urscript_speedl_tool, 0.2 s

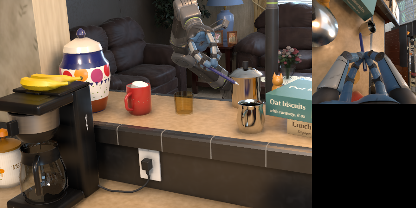R 154 298 1436, 24 63 -74, -88 -19 -44, 5, tips 0 -8 146, 9 1 146, 2 13 146, -14 -2 147. Camera 456, -2 28 96, 100 6 0

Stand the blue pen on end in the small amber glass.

speedl(in_tool([-0.030, 0.045, -0.074, -0.36, -0.20, -0.60]), a=5)
rq_move(255)
set_thumb([0.000, 0.000, 0.000])
set_index([0.000, 0.000, 0.000])
set_middle([0.000, 0.000, 0.000])
set_ring([0.000, 0.000, 0.000])
